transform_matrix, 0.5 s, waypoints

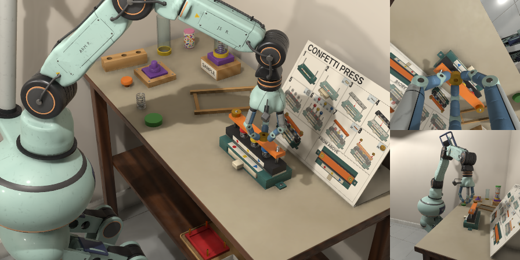R 404 -373 945, -1 0 -100, -34 94 1, 22, tips 0 -18 146, 18 11 146, -15 9 147. Camera -411 -1371 1895, 42 69 -59, 86 -52 0
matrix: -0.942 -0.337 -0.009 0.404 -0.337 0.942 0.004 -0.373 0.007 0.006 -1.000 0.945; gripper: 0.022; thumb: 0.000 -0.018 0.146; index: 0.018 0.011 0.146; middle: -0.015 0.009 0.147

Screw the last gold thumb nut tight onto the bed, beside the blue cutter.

matrix: -0.822 -0.569 0.000 0.446 -0.569 0.822 0.001 -0.378 0.000 0.001 -1.000 0.924; gripper: 0.007; thumb: 0.000 -0.010 0.143; index: 0.008 0.005 0.141; middle: -0.004 0.002 0.141
